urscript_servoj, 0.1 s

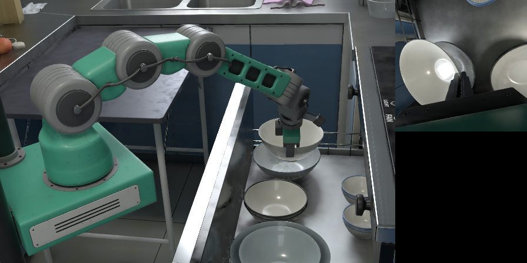R joints 2 74 10 47 -21 33 52, 733 88 140, 24 29 -93, -59 -72 -38, 4. Torso joints 398. Camera -216 -970 1011, 45 75 -48, 84 -54 -7
servoj([0.0281, 1.2896, 0.1813, 0.8131, -0.3691, 0.5811, 0.9059])
rq_move(245)
set_torso([0.398])

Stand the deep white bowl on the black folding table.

servoj([0.0353, 1.1737, 0.1999, 0.8935, -0.3871, 0.5817, 0.9129])
rq_move(255)
